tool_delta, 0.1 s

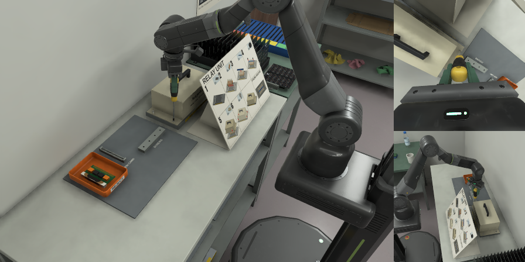R -46 738 1042, 0 100 0, 15 0 -99, 31. Base. Camera 934, 4 68 74, 100 -5 0

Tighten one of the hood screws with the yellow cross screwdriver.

R500500499500500529490 B500500500
